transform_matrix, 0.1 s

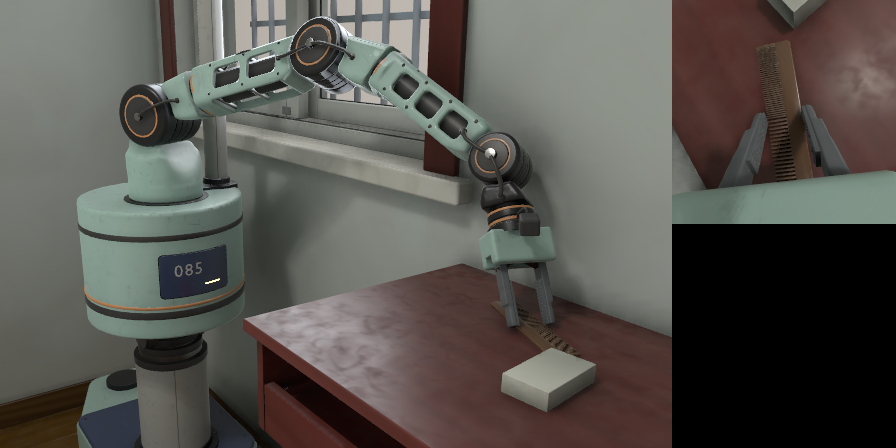R 840 171 4, 50 -23 -84, -42 -91 0, 38. Camera 1332 -500 350, -78 57 -26, 58 81 1
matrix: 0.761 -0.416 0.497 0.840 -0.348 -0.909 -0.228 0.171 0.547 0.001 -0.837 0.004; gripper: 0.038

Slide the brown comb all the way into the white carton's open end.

matrix: 0.760 -0.420 0.496 0.841 -0.351 -0.907 -0.231 0.171 0.547 0.001 -0.837 0.004; gripper: 0.029
